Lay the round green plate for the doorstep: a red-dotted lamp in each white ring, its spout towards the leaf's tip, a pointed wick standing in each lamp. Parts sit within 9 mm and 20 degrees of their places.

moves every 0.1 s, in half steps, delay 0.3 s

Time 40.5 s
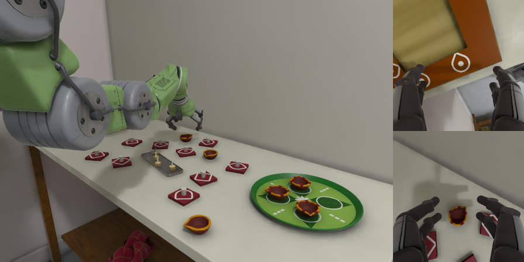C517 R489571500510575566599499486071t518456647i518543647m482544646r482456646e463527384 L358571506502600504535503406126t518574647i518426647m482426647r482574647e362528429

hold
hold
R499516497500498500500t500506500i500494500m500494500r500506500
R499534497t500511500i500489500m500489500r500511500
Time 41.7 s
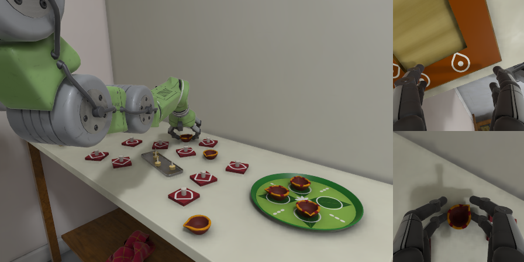C517 R488580501508575566599500488042t518471646i518529646m482530646r482471646e464529384 L358571506502600504535503406126t518574647i518426647m482426647r482574647e362528429

Rt500511496i500483494m500480494r500520494
Rt500508497i500487496
R499494497t500503499i500495499m500483495r500517495
R502474494500502500500t500490504i500514506m500497501r500502501
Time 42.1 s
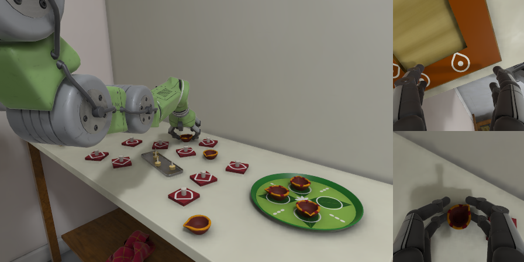C517 R488580501508575566599500488023t518480644i518518644m482528646r482473646e464529384 L358571506502600504535503406126t518574647i518426647m482426647r482574647e362528429

R507450490500504500500
R521432471500510500500t500493503m500496501r500503501e502502482 Le501498503
R537428450500516500500i500505501m500494500r500505500
R553448430500518500500i500502500m500494499r500506499
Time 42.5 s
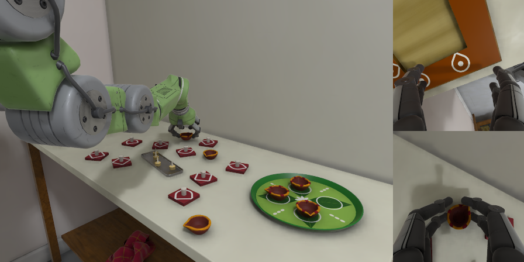C517 R489577501509575566599500487022t518479645i518517645m482528647r482472647e464529384 L358571506502600504535503406126t518574647i518426647m482426647r482574647e362528429

R565470418500518500500m500493498r500507499
R571490410500520500500
R572496411500520500500m500493498r500508499
R571500410498520499500m500492498r500509498
